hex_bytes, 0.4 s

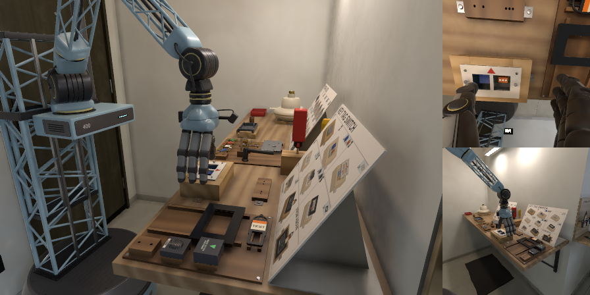R -56 292 765, 0 100 0, -25 0 -97, 152, tips 0 -91 176, 30 89 178, 0 87 179, -30 89 178. Base. Camera 384, 0 30 95, 100 1 0

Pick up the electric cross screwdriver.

9E96006B67F7A0E8012D98008A780880074F80680074980780074B806800800800
